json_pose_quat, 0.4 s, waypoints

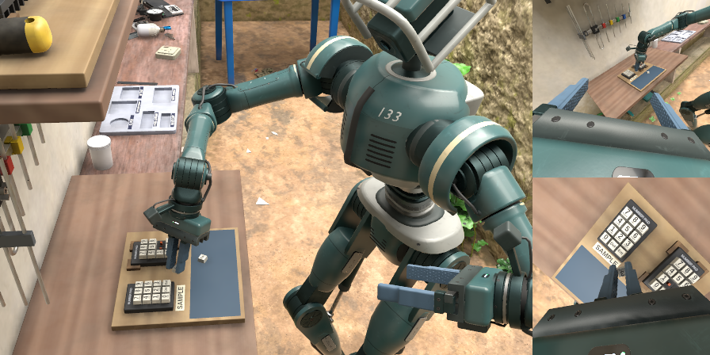R 544 -49 74, 29 19 -94, 54 -84 0, 14. L 355 388 357, 52 -80 -30, -82 -37 -44, 110. Base. Camera 766 733 900, -39 -70 -60, -88 47 3
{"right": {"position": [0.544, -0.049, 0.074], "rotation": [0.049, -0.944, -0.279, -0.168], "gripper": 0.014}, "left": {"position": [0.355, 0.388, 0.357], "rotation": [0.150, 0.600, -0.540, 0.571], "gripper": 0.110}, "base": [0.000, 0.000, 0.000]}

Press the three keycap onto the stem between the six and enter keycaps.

{"right": {"position": [0.547, -0.085, 0.074], "rotation": [0.110, -0.769, -0.614, -0.137], "gripper": 0.009}}
